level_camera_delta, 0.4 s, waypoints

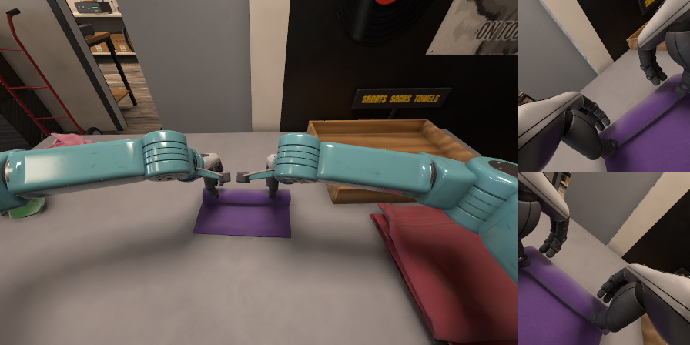R 33 391 358, -9 100 4, 4 -3 100, 28, tips 15 26 125, 21 68 126, 4 69 126. L -109 390 362, 10 99 3, -3 3 -100, 28, tips 15 -25 124, 21 -68 126, 4 -68 126. Base. Head 0 43. Camera 1282, 0 68 73, 100 0 0

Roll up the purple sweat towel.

R500519533462500501499t500500500 L501519533462500501499t500500500
